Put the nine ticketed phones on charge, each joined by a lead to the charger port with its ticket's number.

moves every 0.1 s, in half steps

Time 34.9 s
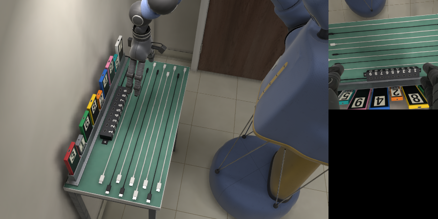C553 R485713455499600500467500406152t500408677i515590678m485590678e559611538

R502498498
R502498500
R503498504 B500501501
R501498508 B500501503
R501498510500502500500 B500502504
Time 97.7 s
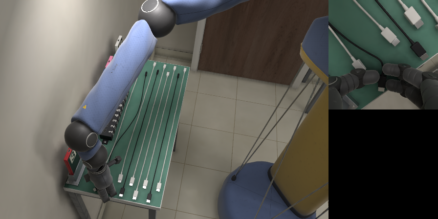C553 R451772367495600507556508417008t500482659i515507660m485516660e500648452

Rt500502499i500499499m500499500
Rt500505498i500498498m500498499
hold
hold
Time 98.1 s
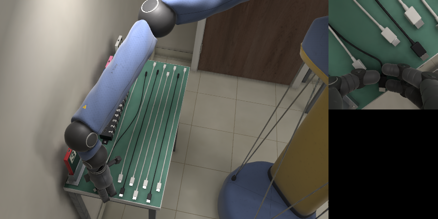C553 R451772367495600507556508417006t500483658i515507660m485515659e500648452

R502498500m500498500
R502490500
R502480500
R502474500
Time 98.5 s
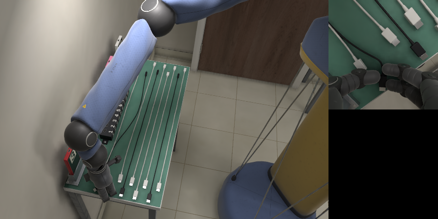C553 R451771367495600507556508417006t500483658i515507660m485516660e499647452

R502472500m500497499
R502470500
R502470500
R502478500e493482493
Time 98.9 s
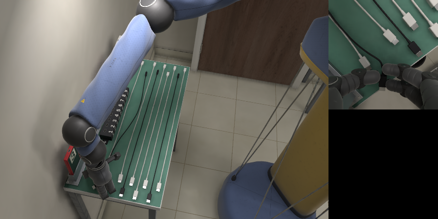C553 R451765367495600507556508417006t500483658i515507660m485516660e498645454

R504486497e494482489
Re496488488
R504494499
hold
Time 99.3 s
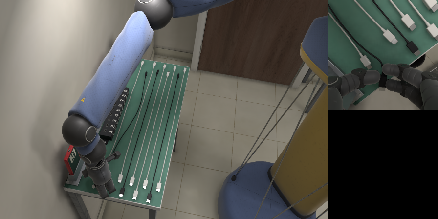C553 R451764367495600507556508417006t500483658i515507660m485516660e497642454

hold
R504494499
R506478501e491480495
R508460503498500502500e485464510
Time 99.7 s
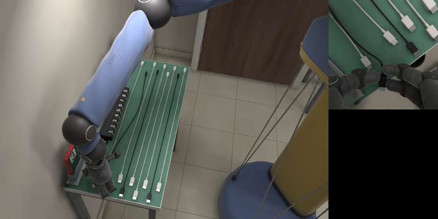C553 R452763367495600507556508417006t500483658i515507660m485516660e496640454

R513446506490500513500e486468562
R522444513479498525500e493482614
R529446518470498534500e507504646
R530448516465498541500e521516659
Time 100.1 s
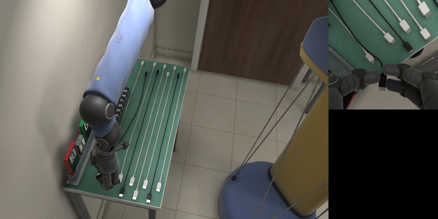C553 R455752369479598494555507417006t500483658i515507660m485516660e495635475

R530454514463498541500
R528456510465498539500
R525462509467496537500
R525466509468498534500e556542622
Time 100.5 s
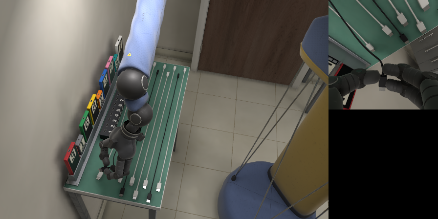C553 R460743371454585472555503417006t500483658i515507660m485516660e501638502

R518470514465512525500e565556610
R511476521461526511500e558548591
R499484520457538496500
R494492519457546481500
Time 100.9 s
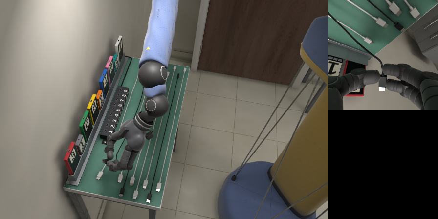C553 R462738375442572462541485410006t500483658i515507660m485516660e512647519

R492496517456548475500
R492496517458550473500
R492496519458550473500e528522527
R492494519458550473500e525520523
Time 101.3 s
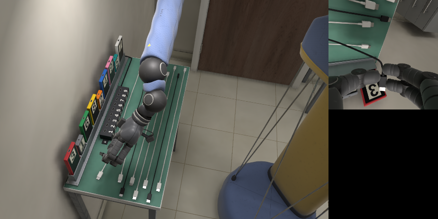C553 R460737378442571461502453412006t500483658i515507660m485516660e518653525

R493496521458550473500e527522525
R493496521456550475500e532526526
R491496523455552480500e536526530
R491496525454552484500e538528529
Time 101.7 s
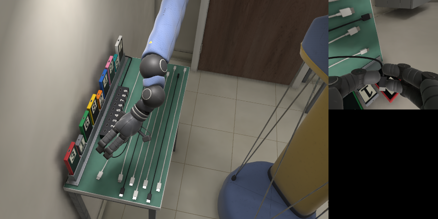C553 R458737383440569460463432437006t500483658i515507660m485516660e525658530

R491494525454552488500e540530527
R489494526454552488500e539532523
R489496526452554488500e539534517
R489496526452554488500e536536511
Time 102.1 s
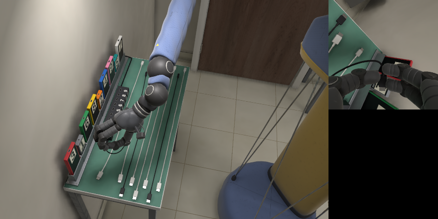C553 R455736389432563463440423481006t500483658i515507660m485516660e532664535

R491496523454552488500
R491496525454552488500
R496498531453550492500
R503502540449548497500t500502499i500498499m500498499e544534510
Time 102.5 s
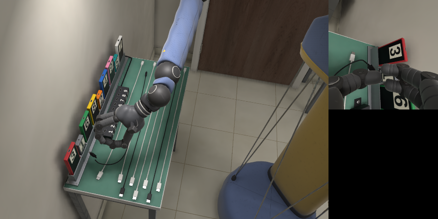C553 R453736395424557469435430530001t500486657i515505659m485513659e540672536

R510510547446546501500t500500502i500500502m500499501e548534514
R515514552442544504500t500503502i500498502m500496501e552540511
R517518556442542506500t500504501i500502501
R517514556442542508500t500505500m500495500
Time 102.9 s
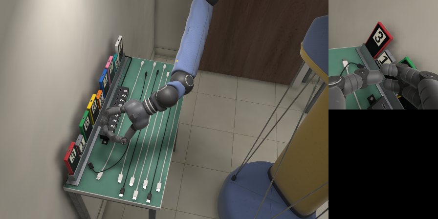C553 R455738405415546473451452573000t500489659i515504660m485510660e551680539

R517514552447542509500t500502499i500501499m500499499
R512508531467528506500t500503498i500497498m500497498
R507502509t500506496i500494497m500496497
Ri500495497m500496498
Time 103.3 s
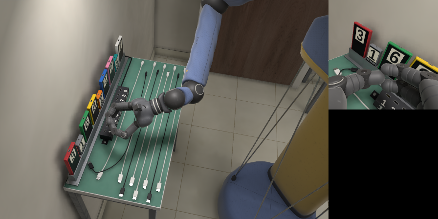C553 R456740413409537479468472591000t500492657i515504659m485507658e559688537

Rt500502499i500498499m500499500
Rt500498501i500501500m500502501
R503498496506494499500t500497501i500502500m500503501
R506500485518478498500t500492502i500508501m500508502
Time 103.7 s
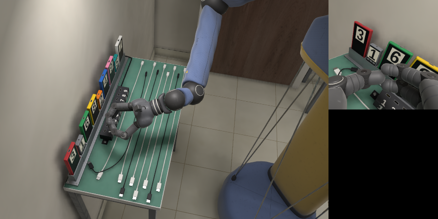C553 R456741412410537479467471590000t500491658i515505659m485508659e559687537

R507502477530462496500t500485502i500515501m500515502
R507504473536456495500t500482503i500520501m500517501
R506504471535454493500t500487501i500515500e453424539
R508504471535454493500e452426531
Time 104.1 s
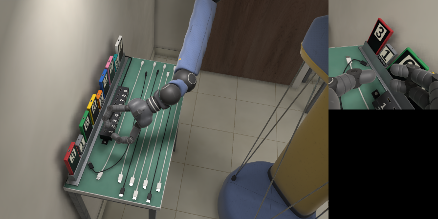C553 R457742407418546465444453569029t500473660i515524660m485524661e552676544

R507502473537454493500t500498499
R509504473537456491500t500500499
R506502471535454491500t500500499
R506502471535454491500
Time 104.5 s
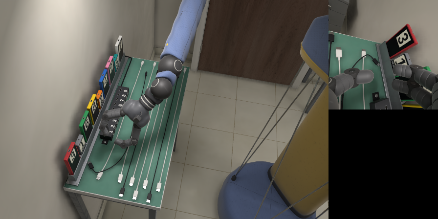C553 R458744401433559455426442535033t500471659i515527660m485527661e543665546

R507504473537454493500
R506504471537456493500e443466465
R502506471537456493500
R491510475535456491500
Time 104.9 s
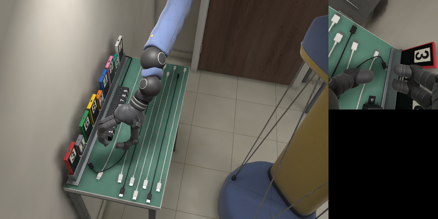C553 R459746395449573454419441495033t500471659i515527660m485527661e533659540

R483516480535458491500
R478518483535460493500
R475520481535460493500
R475520481535460493500
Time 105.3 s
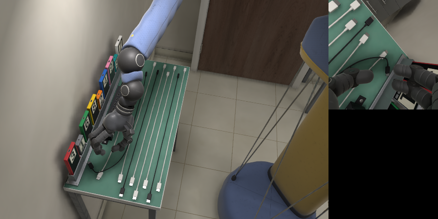C553 R455751391465585461424450459033t500471659i515527660m485527661e522657527

R477520479535460493500
R477520481534460496500
R477522481534460496500e446480396
R477522481536462495500
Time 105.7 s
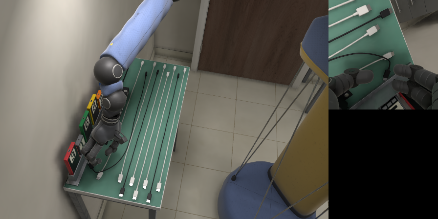C553 R450757388478594474439466428033t500471659i515527660m485527661e511654508

R477520479536462495500
R477522477536460495500
R477520479532462496500
R484516482528470496500
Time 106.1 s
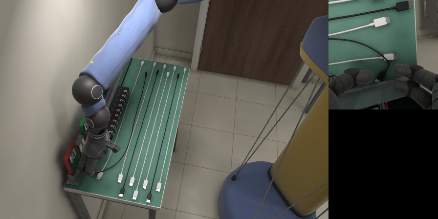C553 R444762384487599492461487409033t500471659i515527660m485527661e502650485

R489512489522478499500
R495506491514484500500
R497502494508490501500
hold
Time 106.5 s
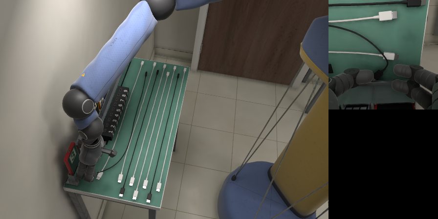C553 R442765383488599501473498404033t500471659i515527660m485527661e500648474

R502498500502500500500
hold
hold
R502506500
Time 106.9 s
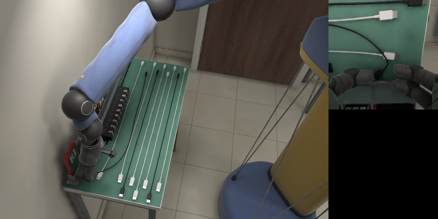C553 R442765383488599502473499404033t500471659i515527660m485527661e500648473

R500516500500498500500
R500522500500498498500
R500520500500498498500
R500514500
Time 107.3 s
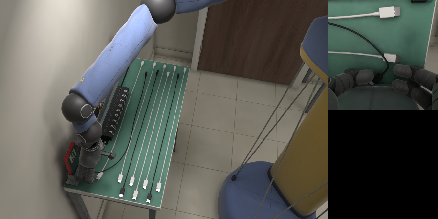C553 R441769383490599502474499403033t500471659i515527660m485527661e501650471

R502510500
R502508500
R502508500
hold
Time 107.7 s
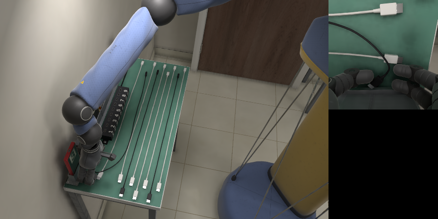C553 R441772383490599502474499403033t500471659i515527660m485527661e501651470

hold
hold
R504498501t500505500i500496501m500494500
R504498503
R505498505t500505500i500495501m500494500
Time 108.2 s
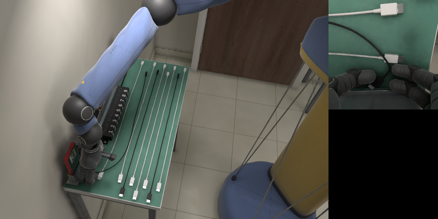C553 R441772384490599502474499403025t500476659i515524660m485522661e501651471

R503498508t500503500i500495500m500494499
R503498508t500502500i500495500m500494500
R505498507t500503500i500495500m500495500
R505498505t500504500i500495501m500495500
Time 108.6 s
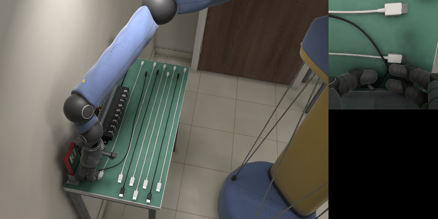C553 R442772385490599502474499403016t500479659i515518660m485515660e501651472

R505498505t500504500i500495501m500495500
R503498506t500499500i500495501m500495500
R503498506i500495500m500495500
Ri500495500m500500499
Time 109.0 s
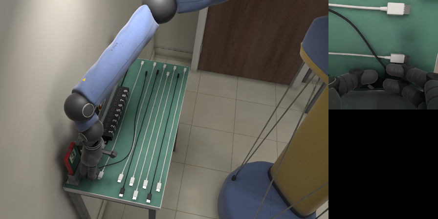C553 R442772386490599502474499403011t500479659i515514660m485511661e501651474

Ri500494500
hold
Ri500495500
Ri500494500
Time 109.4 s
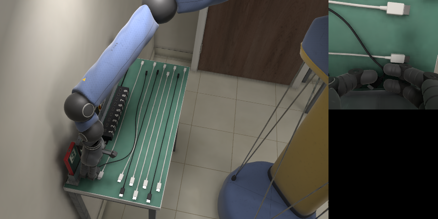C553 R442772386490599502474499403010t500478659i515509660m485512660e501651474

hold
Ri500494499
Rt500505499i500499499m500499500
Rt500507497i500498498m500498499
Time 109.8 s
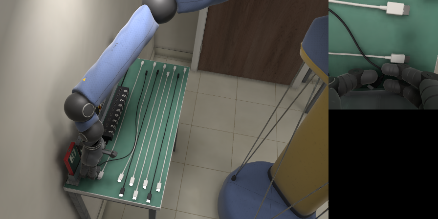C553 R442772386490599502474499403008t500479659i515507660m485511659e501651474

Rt500508497i500497498m500497499
R506496499t500507497i500496498m500497499
R508492499i500495498m500497499
R510488497
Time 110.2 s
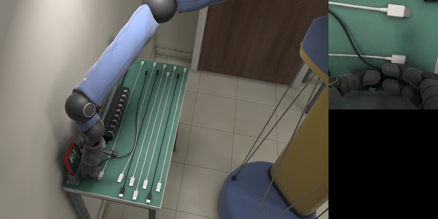C553 R443771386489599502474499403003t500483657i515507660m485510659e501651474

R512486496t500502500i500496499m500498500
R514488496500494498500t500503499i500496498
R514492496499488494500t500503499m500497499
R513494494501486492500i500497499
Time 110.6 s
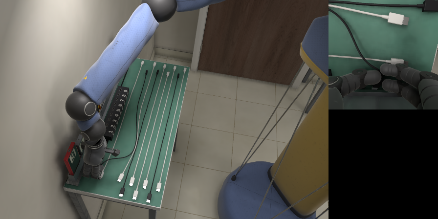C553 R445770386492600501479500402000t500485657i515504659m485509659e501650475

R513494494501486492500t500502500i500498500
R509492495t500502500
R506494497500496498500i500498499e495492491
Rt500503499m500498500e497494494
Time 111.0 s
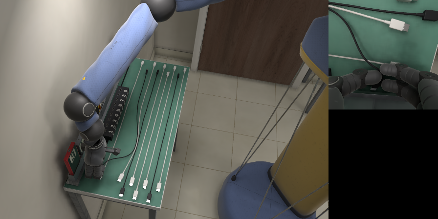C553 R446769385495600501485500401000t500486658i515503660m485508659e501649473

Ri500497499
hold
Rt500503499m500497499
R504496499
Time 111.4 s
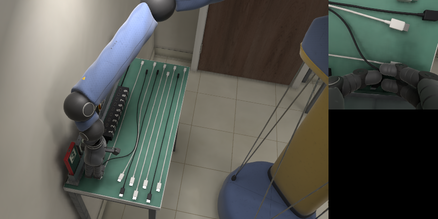C553 R446770385495600501485500401000t500486658i515503660m485507660e500649473

R508486499t500504498i500497498
R512476496m500497499
R516478486500488500500
R521486473500474498500
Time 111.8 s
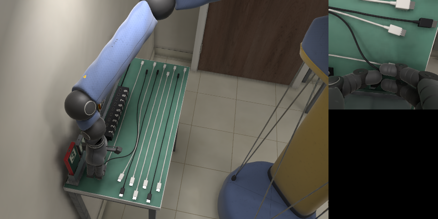C553 R449766383495600501490500400000t500486658i515503660m485507660e500648474

R525492460501466496500t500504498i500496498
R525494456501464496500
R525494456499462496500m500497498
R525492460500462498500t500505498
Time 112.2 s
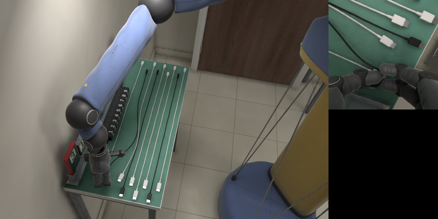C553 R453766374498600500517501401000t500486658i515503660m485507660e499647468

R525494460500464498500m500496498
R525494458499464496500
R520498467499472496500
R513504478500482498500
